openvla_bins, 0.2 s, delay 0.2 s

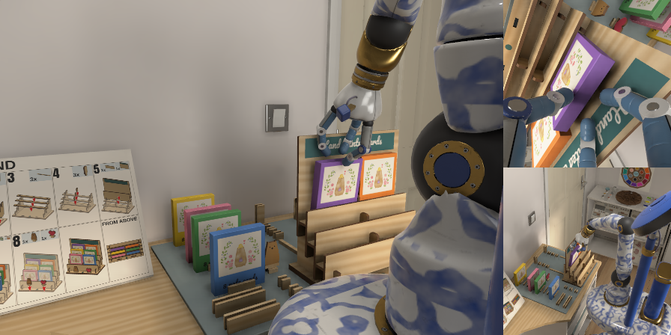R 181 -31 723, -20 82 54, -43 -57 70, 35, tips 0 -25 147, 21 12 147, -22 14 147. Base. Camera 382, -1 -98 -19

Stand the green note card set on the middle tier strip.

129 126 124 127 128 126 62 128 128 128 128 128 128 128 128 128 128 128 128
